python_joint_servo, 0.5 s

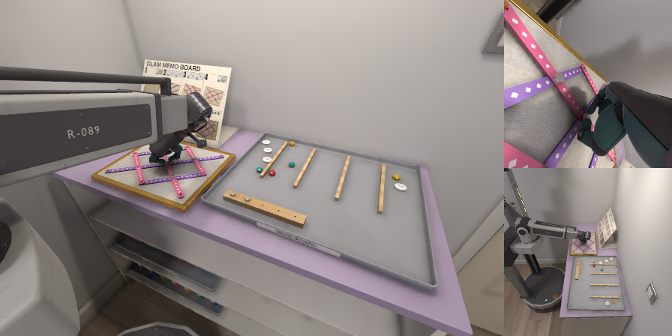R joints -11 74 84 41 -90 -152, 522 226 29, 22 36 -90, -86 52 0, 0, tips 18 35 104, 19 59 104, 6 33 79, -9 29 72, -17 31 64. Torso joints 674. Base. Camera 124 -349 458, 69 42 -58, 51 -86 -1
arm.servo_j([-0.197, 1.289, 0.084, 0.718, -1.575, -2.655])
arm.gripper.move(0.000)
arm.move_thumb(0.018, 0.035, 0.104)
arm.move_index(0.019, 0.059, 0.104)
arm.move_middle(0.006, 0.033, 0.079)
arm.move_ring(-0.009, 0.029, 0.072)
arm.move_little(-0.017, 0.031, 0.064)
torso.move(0.674)
base.move(0.000, 0.000, 0.000)

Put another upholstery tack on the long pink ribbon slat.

arm.gripper.move(0.004)
arm.move_thumb(0.018, 0.031, 0.104)
arm.move_index(0.018, 0.064, 0.105)
arm.move_middle(0.006, 0.034, 0.085)
arm.move_ring(-0.008, 0.031, 0.076)
arm.move_little(-0.018, 0.033, 0.069)
